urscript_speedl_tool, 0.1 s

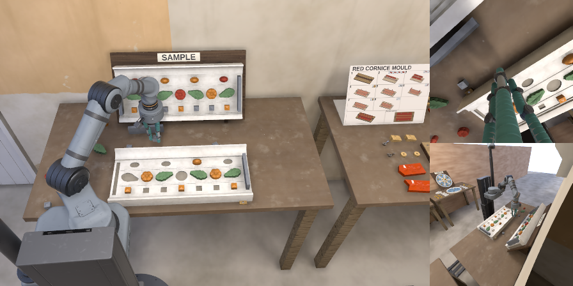R -248 1209 1052, 0 100 0, 98 0 19, 27. Base. Camera 1314, 1 76 64, 100 -2 0

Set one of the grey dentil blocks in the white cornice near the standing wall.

speedl(in_tool([-0.182, 0.150, -0.017, 0.01, 0.00, -0.05]), a=5)
rq_move(216)
set_base([0.000, 0.000, 0.00])
